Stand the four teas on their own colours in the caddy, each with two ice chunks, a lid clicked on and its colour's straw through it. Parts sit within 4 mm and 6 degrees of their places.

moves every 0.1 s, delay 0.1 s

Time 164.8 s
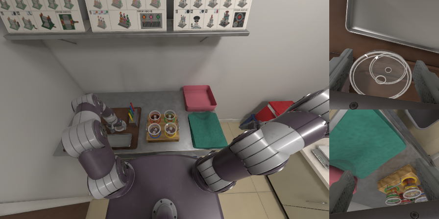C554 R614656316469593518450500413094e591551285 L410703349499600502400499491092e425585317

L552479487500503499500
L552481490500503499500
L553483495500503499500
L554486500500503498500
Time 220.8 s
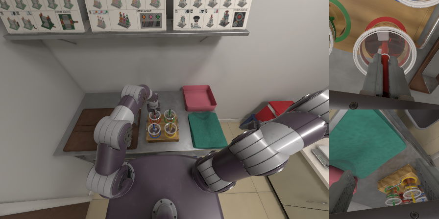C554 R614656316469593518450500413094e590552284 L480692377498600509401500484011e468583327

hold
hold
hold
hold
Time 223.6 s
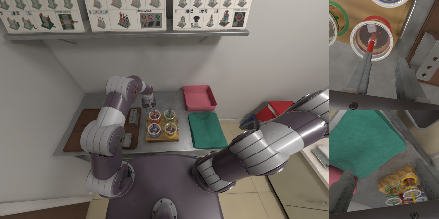C554 R614656316469593518450500413094e590552284 L472672371499600507401500487038e463566319

L459493471497504499500
L458493469497504500500
L458493470497504500500
L458493470496504500500
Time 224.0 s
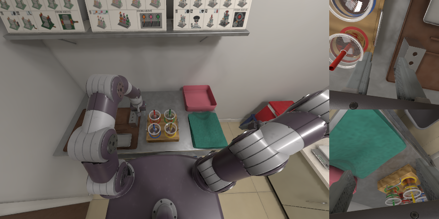C554 R614656316469593518450500413094e590552284 L455669360500600504400500492038e454559313

L465494475497503501500
L472496480498502501500
L483498488
hold
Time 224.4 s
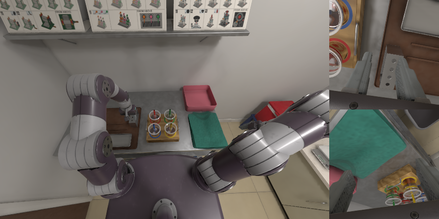C554 R614656316469593518450500413094e590552285 L442667350501600501400501496038e447555308

hold
hold
hold
hold
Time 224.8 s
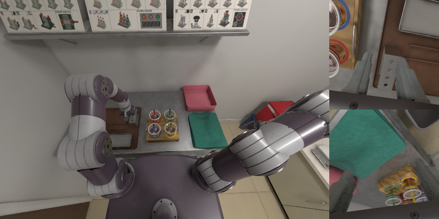C554 R614656316469593518450500413094e590552284 L441667350500600500400500496038e446555307

hold
hold
hold
hold
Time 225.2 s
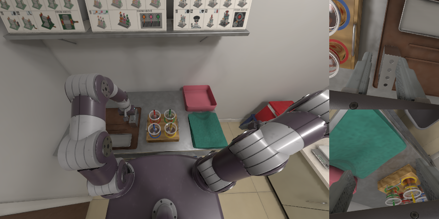C554 R614656316469593518450500413094e590552285 L441667350500600500400500496038e446555308

hold
hold
hold
hold
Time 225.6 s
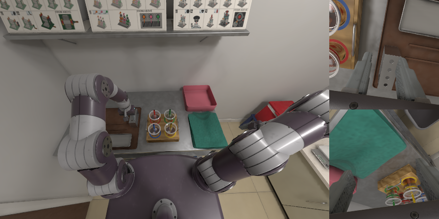C554 R614656316469593518450500413094e590552285 L441667350500600500400500496038e446555308

hold
hold
hold
hold
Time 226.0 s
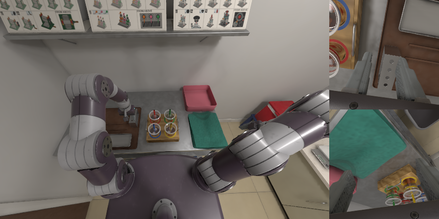C554 R614656316469593518450500413094e590552285 L441667350500600500400500496038e446555308

done
